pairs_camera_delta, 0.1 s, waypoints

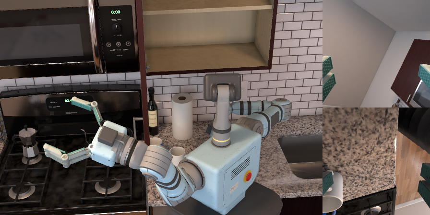R 215 215 2116, -29 92 28, -5 28 -96, 120. L -226 37 1028, -93 -36 8, 35 -80 48, 120. Camera 1435, -3 -86 -51

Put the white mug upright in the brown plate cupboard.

R: position x=-69 y=+4 z=-8 rotation rx=+8.2 ry=-14.1 rz=+15.0 | L: position x=-1 y=+1 z=-1 rotation rx=-0.5 ry=+0.4 rz=-0.7
